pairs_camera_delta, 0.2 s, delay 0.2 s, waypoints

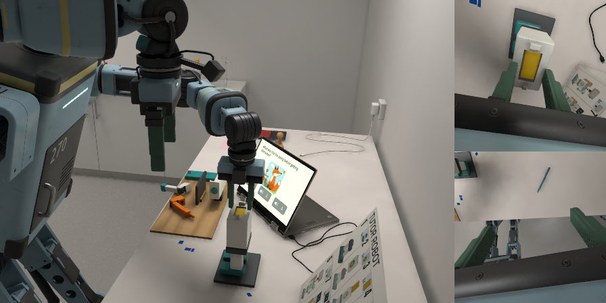R -103 -6 699, -1 92 39, -2 39 -92, 110. L 34 134 1105, -1 92 39, 98 9 -17, 37. Base. Camera 757, 1 -92 -39

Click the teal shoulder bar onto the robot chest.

R: position x=-1 y=+0 z=+0 rotation rx=+0.0 ry=+0.1 rz=+0.0 | L: position x=-30 y=-43 z=+101 rotation rx=+0.0 ry=-17.5 rz=-7.3 | base forward=+0 left=+0 turn_left=+0.0
